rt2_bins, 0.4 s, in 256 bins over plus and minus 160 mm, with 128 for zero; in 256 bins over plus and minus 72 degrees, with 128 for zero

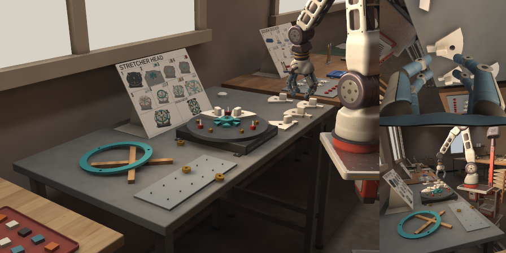R 433 -325 102, -10 -13 -99, 77 -64 1, 41, tips 18 -29 147, 18 29 147, -18 28 147, -18 -29 147. Base. Camera 771 1427 584, 7 -94 -34, -100 -7 -2

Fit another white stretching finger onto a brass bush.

0 120 122 120 128 128 133 171 128 128 128 128 128 128 128 128 128 128 128 128 128 128 128
